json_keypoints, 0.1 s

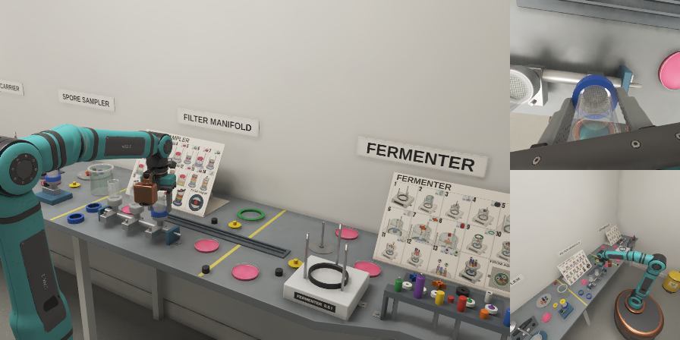R 491 211 117, 0 0 -100, 64 -77 0, 58. Base. Camera -167 -1050 745, 62 72 -33, 76 -64 3
{"arm": {"points": [491.1, 211.3, 237.3, 466.1, 241.0, 117.2, 515.5, 181.0, 117.3]}, "base": [0.0, 0.0, 0.000]}

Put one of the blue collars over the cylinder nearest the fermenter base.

{"arm": {"points": [491.2, 211.2, 236.2, 462.4, 245.5, 116.1, 519.4, 176.2, 116.2]}}
